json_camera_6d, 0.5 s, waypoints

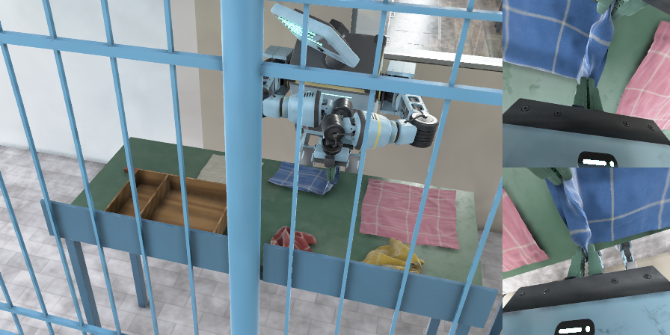R 316 -24 1941, 2 82 57, -92 -21 33, 8. L 278 34 1855, 6 79 62, 95 14 -27, 2. Base. Camera 1170, 0 -82 -58
{"right": {"position": [0.316, -0.024, 1.941], "rotation": [-0.396, 0.528, -0.752, -0.918, -0.212, 0.335], "gripper": 0.008}, "left": {"position": [0.278, 0.034, 1.855], "rotation": [0.303, -0.602, 0.739, 0.951, 0.145, -0.272], "gripper": 0.002}, "base": [0.000, 0.000, 0.000]}

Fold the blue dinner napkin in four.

{"right": {"position": [0.272, -0.051, 1.941], "rotation": [-0.396, 0.535, -0.746, -0.916, -0.173, 0.362], "gripper": 0.007}, "left": {"position": [0.230, 0.006, 1.856], "rotation": [0.302, -0.604, 0.738, 0.949, 0.117, -0.292], "gripper": 0.003}, "base": [0.000, 0.000, 0.000]}
